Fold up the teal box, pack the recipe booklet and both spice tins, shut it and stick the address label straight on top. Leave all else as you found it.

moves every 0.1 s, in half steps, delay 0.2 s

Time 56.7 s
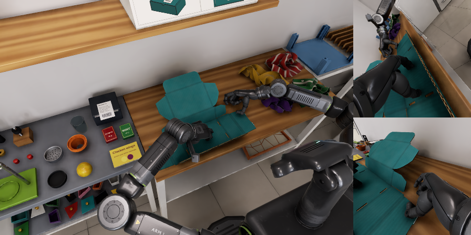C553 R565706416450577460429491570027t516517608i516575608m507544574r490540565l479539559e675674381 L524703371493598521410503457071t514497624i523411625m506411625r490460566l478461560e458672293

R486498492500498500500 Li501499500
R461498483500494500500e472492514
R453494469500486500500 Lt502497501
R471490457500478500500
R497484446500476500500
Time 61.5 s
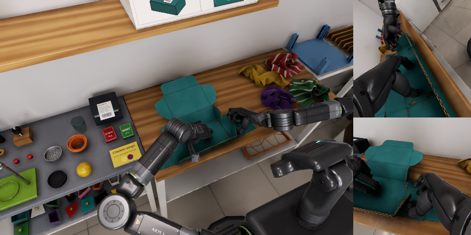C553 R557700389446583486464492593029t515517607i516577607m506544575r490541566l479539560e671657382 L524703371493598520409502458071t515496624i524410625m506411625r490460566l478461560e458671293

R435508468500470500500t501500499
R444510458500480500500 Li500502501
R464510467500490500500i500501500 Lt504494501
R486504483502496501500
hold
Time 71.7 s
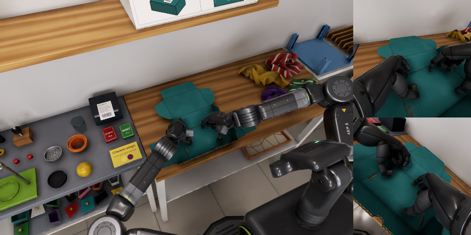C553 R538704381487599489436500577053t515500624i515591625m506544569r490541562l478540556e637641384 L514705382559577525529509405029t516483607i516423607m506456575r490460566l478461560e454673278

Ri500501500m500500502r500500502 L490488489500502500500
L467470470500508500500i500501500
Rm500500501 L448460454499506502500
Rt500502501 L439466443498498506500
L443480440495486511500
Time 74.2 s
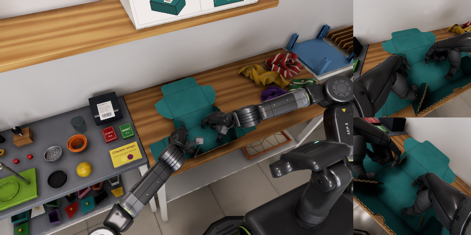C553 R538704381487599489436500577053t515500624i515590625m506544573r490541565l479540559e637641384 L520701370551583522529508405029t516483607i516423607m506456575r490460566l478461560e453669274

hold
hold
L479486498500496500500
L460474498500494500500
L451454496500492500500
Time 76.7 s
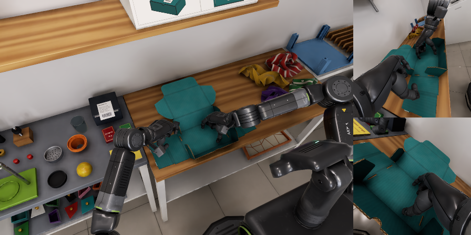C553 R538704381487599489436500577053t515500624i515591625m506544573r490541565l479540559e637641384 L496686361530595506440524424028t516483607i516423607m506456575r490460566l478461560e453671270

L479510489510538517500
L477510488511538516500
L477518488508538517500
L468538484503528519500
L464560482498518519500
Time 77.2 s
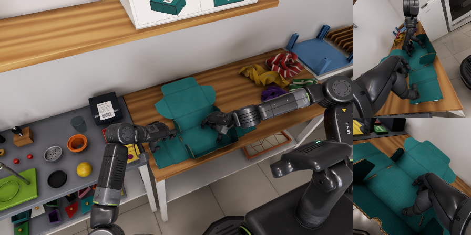C553 R538704381487599489436500577053t515500624i515591625m506544573r490541565l479540559e637641384 L489689358519598507416520449028t516483607i516423607m506456575r490460566l478461560e453671273

L468574484495506517500
L481576489494502513500
L494564498e499510493
L502546501498500504500
L504524502
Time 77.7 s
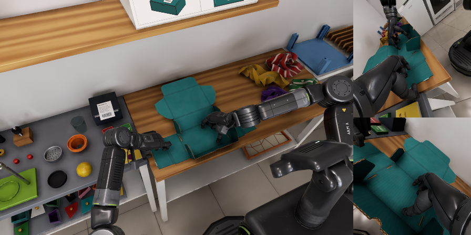C553 R538704381487599489436500577053t515500624i515591625m506544573r490541565l479540559e637641384 L482705355507600503409508459028t516483607i516423607m506456575r490460566l478461560e453675272

hold
hold
L511506505
L517504507
L525502508
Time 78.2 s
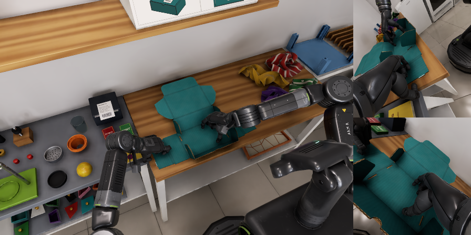C553 R538704381487599489436500577052t515500624i515591625m506544573r490541565l479540559e637641384 L482708355505600503409506459028t516483607i516423607m506456575r490460566l478461560e453675271

L523498508
L518492508499500497500
L513484506502500494500
L511472505506500485500
L512462503510500476500
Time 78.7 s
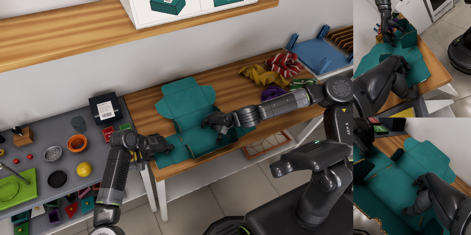C553 R538704381487599489436500577053t514499624i514590625m506544573r490541565l479540559e637641384 L485708356506600503409506459030t516485608i516423607m506456575r490460566l478461560e453675273

L512460503514500467500t500497498
L512460503517500461500t499496497
L514462504517500460500t499495497
L515462505517502461500
L517458507517502461500t500496498e500510489
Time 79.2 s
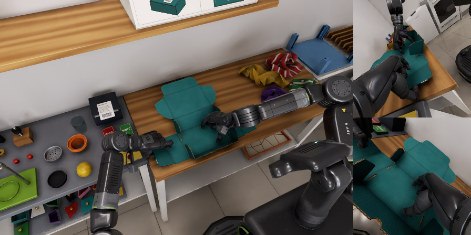C553 R538704381487599489436500577053t514499624i514590625m506544573r490541565l479540559e637641384 L486700357528595513414531460030t516485607i516423607m506456575r490460566l478461560e453677269

L522454510518500462500
L528448512515500465500t500499499
L537446516511500474500e501516507
L548446521502500496500t500501500e502502527
L559450525492500518500t500502500
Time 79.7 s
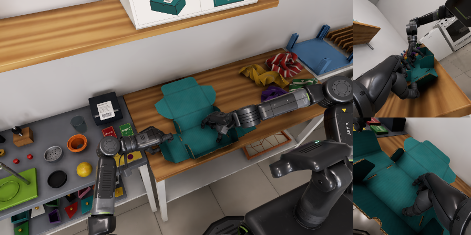C553 R538704381487599489436500577053t515500624i515591625m506544573r490541565l479540559e637641384 L492689359555580525427560467026t516480605i516423607m506456575r490460566l478461560e453680269

L568454529487500529500
L572464531487500531500t500502500
L573476532487500531500
L575488533487500531500t500502500e516456564
L575502533487500529500e520458565
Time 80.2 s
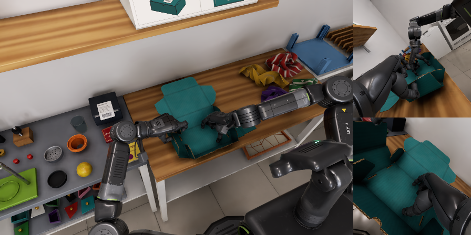C553 R538704381487599489436500577053t515500624i515591625m506544573r490541565l479540559e637641384 L506678366541590518418545463027t516482606i516423607m506456575r490460566l478461560e455673282

L570508530489500526500e523462562
L546508520493498517500
hold
Lt499501500
hold
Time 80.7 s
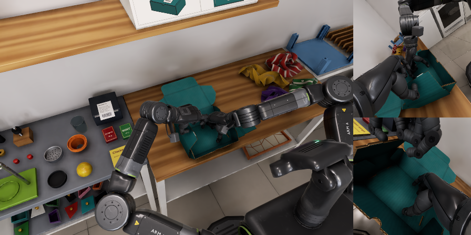C553 R538704381487599489436500577053t515500624i515591625m506544573r490541565l479540559e637641384 L520679372521597510412523460029t516483607i516423607m506456575r490460566l478461560e459665294

hold
hold
L469492487502500496500
L436484472
L422474464498500506500t501500499
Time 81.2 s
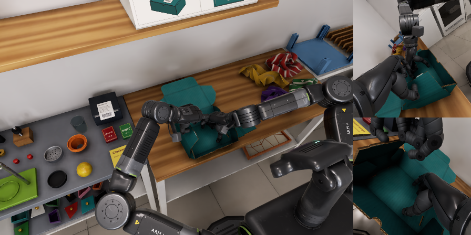C553 R538704381487599489436500577053t515500624i515591625m506544573r490541565l479540559e637641384 L519679372522597510412524460029t515484607i516423607m506456575r490460566l478461560e458666293

R503516497 L435468468492502514500
R505486498 L462474482492502514500t501499499
R505448498e506470485 L485486494
R503410497 L501496498498500504500t499500500
R504398495501500503500t500501500i500498499m500500501r500499502 Lt500501500
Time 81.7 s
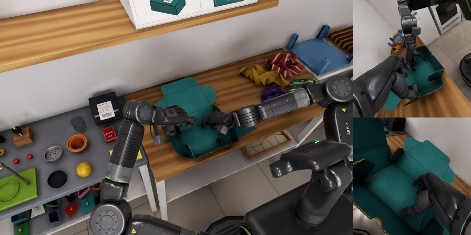C553 R538703381488599489436501577051t515501625i515592625m506544573r490541565l479540559e637639383 L504674365517598507410518459028t516483606i516423607m506456575r490460566l478461560e457664288

R507416499495504511500t500502499i500498500
R511440505490510522500t500507500i500492500m500500499r500499500
R520460515485514529500t500501500i500499499m500500501r500501500
R525470522484516532500t500502500i500499500r500501500e564522504
R533474530481516533500t499498499i500504499m500500501e571528502 Le500496500
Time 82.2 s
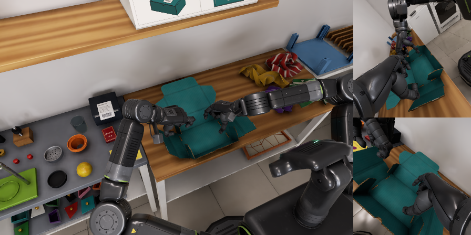C553 R539683381478597487440497580045t515506624i515586625m506544573r490540566l479540559e645635380 L504674365516599507410517459028t516483607i516423607m506456575r490460566l478461560e457664288

R538476534483516534500t500499499
R544480539483518534500t499499499
R549486543483518534500r500499500
R553492549481516533500t500499500
R553496549482516531500t501499500
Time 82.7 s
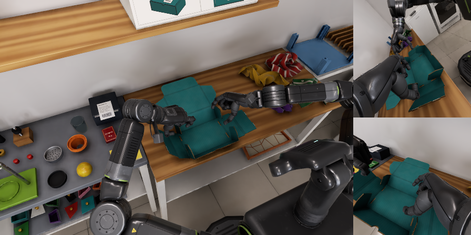C553 R546677389449583479453494588047t514505623i515590624m506544574r490541566l479540559e664644380 L504674365516599507410517459029t516483607i516423607m506456575r490460566l478461560e457663288

R536498533489510521500
hold
hold
R499500497
hold
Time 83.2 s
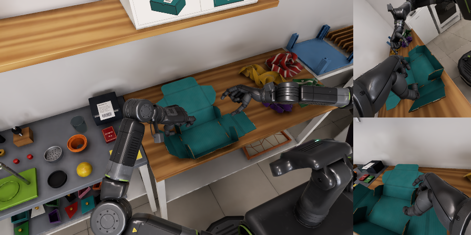C553 R554675397433571476462495592048t515504623i515590624m506544574r490540566l479540559e674651378 L505674365516599507410517459029t516483607i516423607m506456575r490460566l478461560e457663288

hold
Rt500496500i502505501m499501511
Rt500490501i505509502m498513534
Rt500487500i506514500m499543547
Rt500488499i506508500m501557538
Ri505506499m502543517
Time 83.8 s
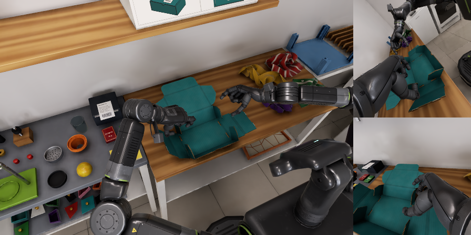C553 R554676397434571476462495592061t515497624i518597626m505548598r490540566l479540559e674651378 L504674365516599507410517459029t516483607i516423607m506456575r490460566l478461560e457663288

Rm501523501
Rm500511499
hold
hold
Lt500501504i500497506m500500504
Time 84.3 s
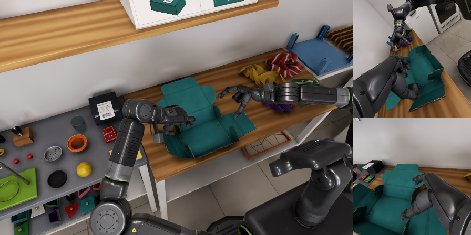C553 R554676397434571476462495592096t515488623i524606624m506604625r490540566l479540559e674651378 L504674365516599507410517459029t516483607i516423607m506456575r490460566l478461560e457663288

Lt503509512i501488514m499495521
Lt499518516i505478516m499473542
Lt499524512i506477510m500448544
Lt498520505i505488504m501449528
Li504495500m501464509
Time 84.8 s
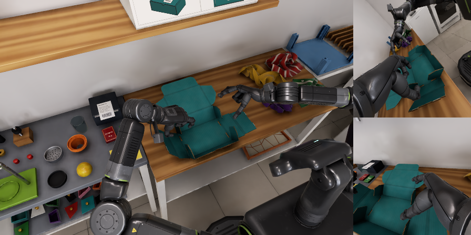C553 R554676397434571476462495592096t515488623i524606624m506606625r490540566l479540559e674651378 L504674365516599507410517459057t517496621i519404624m505444608r490460566l478461560e457663288

Lt499504499i502498499m501482500
hold
hold
Lt500501500
hold
